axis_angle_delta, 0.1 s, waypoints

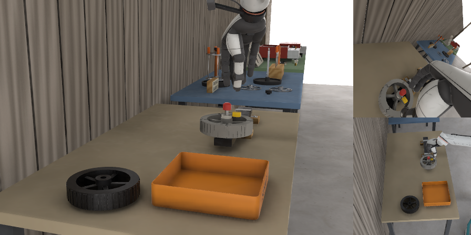R 768 -232 207, -1 1 -100, 64 -77 -1, 59, tips 22 26 177, 30 107 178, 6 107 178, -18 109 173, -39 111 155. Camera 269 808 382, 54 -81 -24, -83 -55 0

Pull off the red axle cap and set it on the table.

position: 1.5 -1.0 -0.8; rotation: -0.31 -0.09 0.95 2.1; gripper: 6.1; thumb: 0.0 -0.1 0.0; index: 0.0 0.1 0.0; middle: 0.0 0.0 0.0; ring: 0.0 0.0 0.0; little: 0.0 0.0 0.0
